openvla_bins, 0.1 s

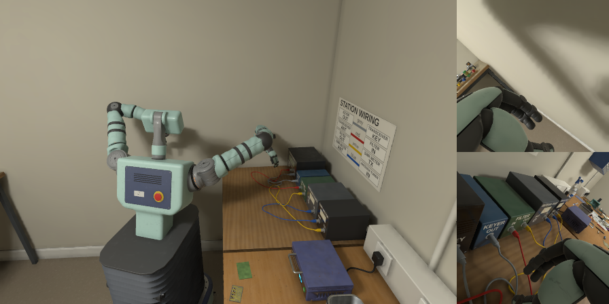R 270 70 1485, 21 86 46, 28 40 -87, 28, tips 13 19 104, 20 59 106, 5 59 105. L -405 -30 1528, 8 82 57, 96 8 -26, 28, tips 13 -19 105, 20 -59 105, 5 -60 105. Base. Camera 822, -4 -91 -42

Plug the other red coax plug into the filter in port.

117 123 114 129 122 126 88 128 128 128 128 128 128 128 128 128 128 128 128 128 128 128 89 128 128 128 128 128 128 128 128 128 128 128 128
